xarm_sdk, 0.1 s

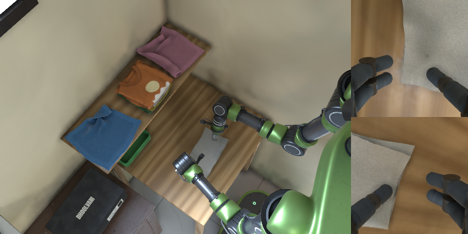R 508 -178 845, 19 -20 -96, 43 -87 27, 41, tips 0 -30 146, 12 28 147, -12 28 147. L 507 59 848, 39 -27 -88, -91 0 -41, 40, tips 0 30 146, 12 -28 147, -12 -28 146. Base. Camera 187 497 2493, 29 -34 -90, -81 -58 -4
right.set_servo_cartesian([507.6, -177.6, 845.1, 164.5, -4.7, 27.5])
right.set_gripper_position(274)
right.move_thumb(0.0, -29.5, 145.9)
right.move_index(11.5, 28.2, 146.7)
right.move_middle(-11.5, 28.2, 146.6)
left.set_servo_cartesian([507.2, 59.1, 848.4, -155.0, -14.4, -96.3])
left.set_gripper_position(272)
left.move_thumb(0.0, 29.6, 145.9)
left.move_index(11.5, -28.0, 146.8)
left.move_middle(-11.5, -27.9, 146.5)
base.move(0.0, 0.0, 0.0)

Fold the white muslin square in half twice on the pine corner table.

right.set_servo_cartesian([501.3, -178.0, 843.3, 165.1, -1.7, 17.2])
right.move_thumb(0.0, -29.3, 145.9)
right.move_index(11.5, 28.4, 146.8)
right.move_middle(-11.5, 29.1, 146.3)
left.set_servo_cartesian([503.1, 58.0, 846.8, -155.6, -14.0, -95.9])
left.set_gripper_position(273)
left.move_thumb(0.0, 29.3, 145.9)
left.move_index(11.5, -28.9, 146.7)
left.move_middle(-11.5, -28.0, 146.4)
base.move(-0.1, 0.0, 0.0)
